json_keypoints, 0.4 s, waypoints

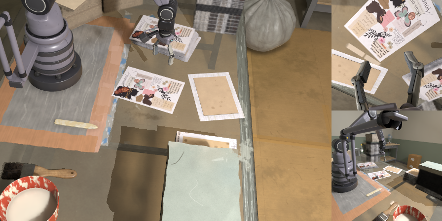R 404 -17 160, 0 0 -100, -80 60 0, 59. Camera 429 -1040 1094, 1 64 -77, 99 9 8
{"arm": {"points": [404.4, -16.4, 279.6, 436.0, -40.0, 159.6, 372.6, 7.0, 159.6]}}

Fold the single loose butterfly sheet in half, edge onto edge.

{"arm": {"points": [367.8, -32.3, 191.4, 405.3, -40.9, 71.1, 328.3, -23.6, 71.8]}}
